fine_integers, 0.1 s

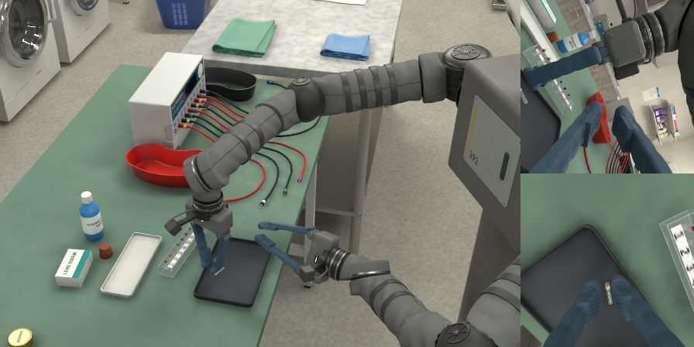R 663 -121 46, 1 1 -100, 59 -81 0, 11. L 551 -86 139, 67 -74 0, -37 -33 87, 13. Camera 819 1003 1130, -19 -78 -60, -97 24 -2
66269,-12059,4584,-29835,-9726,-178,1100,55073,-8641,13928,16480,1781,9746,1270

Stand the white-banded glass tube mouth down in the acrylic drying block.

66231,-11940,4445,-29865,-9681,-72,1100,55057,-8643,13907,16486,1767,9751,1270
